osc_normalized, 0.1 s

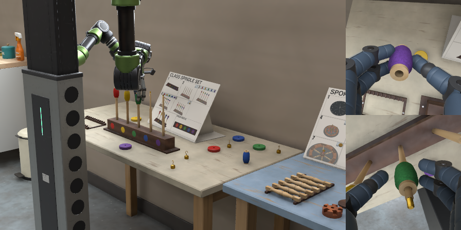R 366 34 210, -3 -6 -100, -42 -91 7, 37, tips 0 -28 145, 12 27 146, -12 27 147. L 527 312 310, 59 17 -79, 0 -98 -21, 18, tips 0 17 145, 12 -19 146, -12 -17 146. Base. Camera -1171 -1645 740, 70 66 -26, 69 -73 0

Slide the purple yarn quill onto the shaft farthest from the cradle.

[0.000, 0.000, 0.108, 0.000, 0.000, 0.000, 0.36, 0.000, -0.010, -0.001, 0.000, 0.006, 0.003, 0.000, 0.007, -0.002, -0.041, -0.103, 0.002, -0.021, 0.034, 0.016, 0.96, 0.000, 0.000, 0.000, 0.000, 0.000, 0.000, 0.000, 0.000, 0.000, 0.000, 0.000, 0.000]
